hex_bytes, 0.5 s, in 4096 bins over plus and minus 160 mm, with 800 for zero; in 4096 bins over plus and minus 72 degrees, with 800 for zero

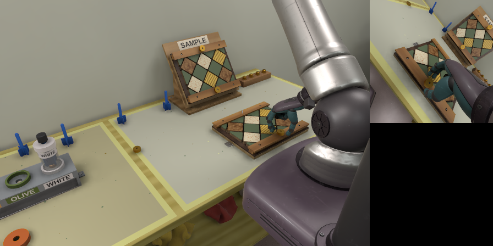R 314 557 812, 0 100 0, -83 0 57, 38, tips 15 20 124, 24 74 125, 6 73 125, -10 40 66, -21 39 60. Base. Camera 610, -2 53 84, 100 4 0

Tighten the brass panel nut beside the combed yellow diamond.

7F07EE810800800800C0880484E8017FA78280180377F7FF800800800800800800800800800
